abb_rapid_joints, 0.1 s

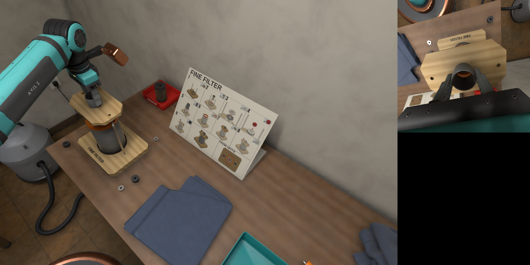R joints -19 0 84 0 96 29, 615 191 1111, 0 0 -100, 17 99 0, 49. Base. Camera 281 -432 1654, 56 33 -76, 52 -85 1
MoveAbsJ [-19.1,-0.2,84.3,-0.2,95.9,28.9], vmax, fine, tool0;
g_MoveTo 49.4;
Set_base [0.0,0.0,0.0];

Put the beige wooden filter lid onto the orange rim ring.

MoveAbsJ [-19.2,-0.6,86.5,-0.2,94.1,28.9], vmax, fine, tool0;
g_MoveTo 39.8;
Set_base [0.0,-0.1,0.0];
